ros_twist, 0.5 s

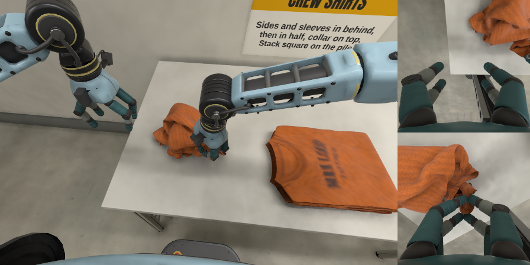R 400 8 933, 9 5 -100, -65 -75 -9, 0, tips 19 -1 129, 19 14 130, -19 7 128, -19 -8 128. L 390 244 1051, 0 0 -100, 0 -100 0, 70, tips 19 43 131, 19 -43 131, -19 -43 131, -19 43 131. Base. Head 6 54. Camera 126 9 1395, 58 6 -82, 10 -100 0

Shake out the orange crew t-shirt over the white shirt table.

right_twist: {linear: {x: 0.031, y: -0.003, z: 0.169}, angular: {x: 0.09, y: -0.22, z: 0.18}}
right_gripper: {position: 0.000}
right_thumb: {thumb_x: 0.000, thumb_y: 0.000, thumb_z: 0.000}
right_index: {index_x: 0.000, index_y: 0.000, index_z: 0.000}
right_middle: {middle_x: 0.000, middle_y: 0.000, middle_z: 0.000}
right_ring: {ring_x: 0.000, ring_y: 0.000, ring_z: 0.000}
left_twist: {linear: {x: 0.000, y: 0.000, z: 0.000}, angular: {x: 0.00, y: 0.00, z: 0.00}}
left_gripper: {position: 0.070}
left_thumb: {thumb_x: 0.000, thumb_y: 0.000, thumb_z: 0.000}
left_index: {index_x: 0.000, index_y: 0.000, index_z: 0.000}
left_middle: {middle_x: 0.000, middle_y: 0.000, middle_z: 0.000}
left_ring: {ring_x: 0.000, ring_y: 0.000, ring_z: 0.000}
cmd_vel: {linear: {x: 0.000, y: 0.000}, angular: {z: 0.000}}
head: {pan: 0.00, tilt: 0.00}
